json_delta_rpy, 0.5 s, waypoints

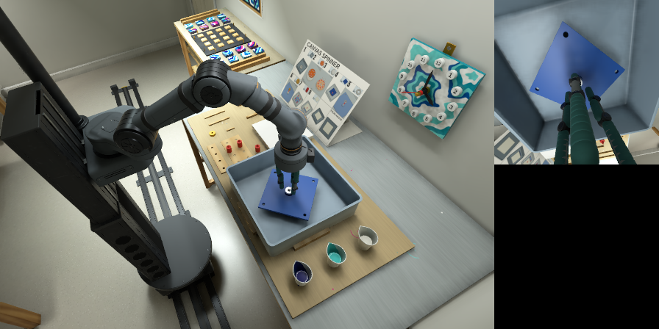R 542 -333 918, 1 0 -100, -86 -50 0, 38. Base. Camera 228 -807 1737, 21 60 -77, 90 -43 -9

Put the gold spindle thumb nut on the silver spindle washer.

{"arm": {"position": {"x": -21.1, "y": 77.2, "z": 54.0}, "rotation": {"roll": 0.2, "pitch": 0.0, "yaw": 11.9}}, "base": {"forward": 0.0, "left": -0.1, "turn_left": 0.0}}
